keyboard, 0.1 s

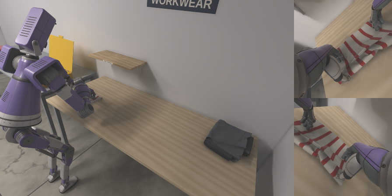R -485 808 1211, -6 99 -11, 45 13 88, 56, tips 15 11 125, 21 82 125, 4 82 125, -12 83 122. L -649 809 1324, -9 99 -9, -68 -13 -72, 56, tips 15 -11 124, 21 -82 125, 4 -82 125, -13 -83 122. Base. Camera 1639, 4 53 85, 100 -7 0

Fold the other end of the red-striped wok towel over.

R> a3 s5 x1 L> a4 s4 x1
